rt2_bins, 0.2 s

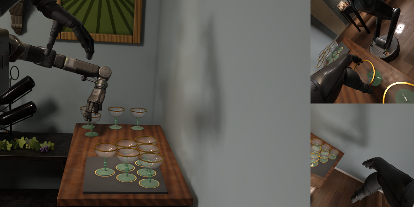R 372 -290 502, 0 0 -100, 100 0 0, 96, tips 15 -12 123, 21 106 124, 4 106 125, -13 107 122, -28 104 102. L 362 482 99, 0 0 -100, 26 97 0, 86, tips 15 2 126, 24 -99 126, 6 -98 126, -10 -40 63, -21 -39 57. Camera 559 -1388 641, 6 97 -24, 100 -4 6

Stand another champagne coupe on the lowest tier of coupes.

0 128 128 128 128 128 128 0 128 128 128 128 128 128 128 128 128 128 128 128 128 128 128 128 128 131 128 128 128 67 128 128 128 128 128 128 128 128 128 128 128 127 128 128 127
